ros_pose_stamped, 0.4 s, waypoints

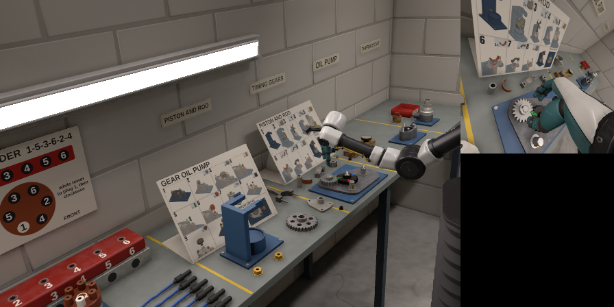R 580 -423 960, 1 -1 -100, 32 -95 1, 44, tips 15 17 125, 24 77 125, 7 77 125, -10 41 66, -21 40 60. Base. Camera 214 1222 1695, 41 -83 -38, -91 -41 -9
pose: {position: {x: 0.5800, y: -0.4229, z: 0.9601}, orientation: {x: 0.986, y: 0.164, z: 0.004, w: 0.004}}
gripper: {position: 0.0442}
thumb: {thumb_x: 0.0147, thumb_y: 0.0174, thumb_z: 0.1245}
index: {index_x: 0.0236, index_y: 0.0766, index_z: 0.1255}
middle: {middle_x: 0.0067, middle_y: 0.0766, middle_z: 0.1254}
ring: {ring_x: -0.0102, ring_y: 0.0406, ring_z: 0.0662}
little: {little_x: -0.0213, little_y: 0.0395, little_z: 0.0595}
base: {forward: 0.0000, left: 0.0000, turn_left: 0.000}

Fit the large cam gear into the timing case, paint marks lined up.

pose: {position: {x: 0.5896, y: -0.3598, z: 0.9513}, orientation: {x: 0.913, y: 0.408, z: 0.002, w: 0.006}}
gripper: {position: 0.0449}
thumb: {thumb_x: 0.0146, thumb_y: 0.0172, thumb_z: 0.1245}
index: {index_x: 0.0236, index_y: 0.0774, index_z: 0.1255}
middle: {middle_x: 0.0066, middle_y: 0.0765, middle_z: 0.1254}
ring: {ring_x: -0.0103, ring_y: 0.0406, ring_z: 0.0661}
little: {little_x: -0.0209, little_y: 0.0395, little_z: 0.0597}
base: {forward: -0.0002, left: 0.0003, turn_left: 0.001}
